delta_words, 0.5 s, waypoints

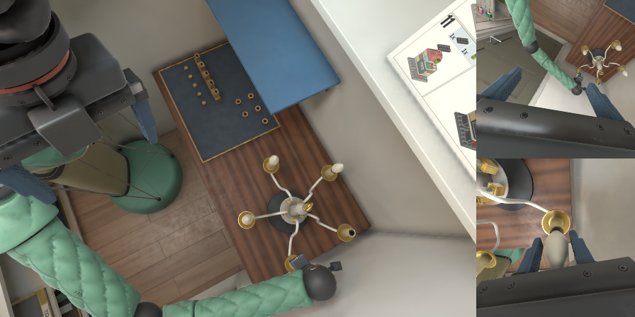R 229 949 -149, 0 100 1, 54 1 -84, 46. L -145 283 67, -3 96 -29, 77 20 61, 110. Base. Camera 1215, 2 97 24, 100 -2 0

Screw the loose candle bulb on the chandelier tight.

R near 1 ccw 43 tipright 1 L right 0 B500500500
